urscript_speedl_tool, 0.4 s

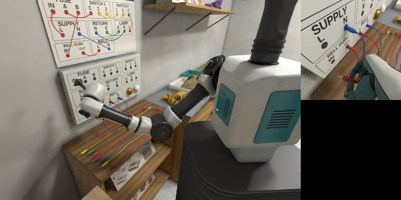R -309 436 641, -56 83 -4, 33 26 91, 1, tips 17 34 106, 18 56 108, 6 45 63, -10 42 56, -22 42 51. Base. Camera 1404, 0 47 88, 100 0 0

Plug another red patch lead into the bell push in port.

speedl(in_tool([0.027, 0.071, 0.069, -0.31, 0.15, 0.53]), a=5)
rq_move(255)
set_thumb([0.000, 0.000, 0.000])
set_index([0.000, 0.000, 0.000])
set_middle([0.000, 0.000, 0.000])
set_ring([0.000, 0.000, 0.000])
set_little([0.000, 0.000, 0.000])
set_base([0.000, 0.000, 0.000])
